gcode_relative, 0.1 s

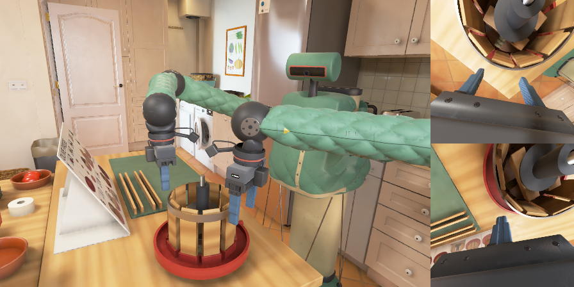R 841 69 158, -2 5 -100, 31 95 4, 0. L 757 288 157, 2 -5 -100, -94 -35 0, 76. Base. Camera 1150 674 476, -60 -75 -28, -79 62 2

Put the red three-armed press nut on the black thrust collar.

T1 G91 G1 X0.4 Y-1.7 Z-0.2
T2 G91 G1 X-0.1 Y2.1 Z-0.1
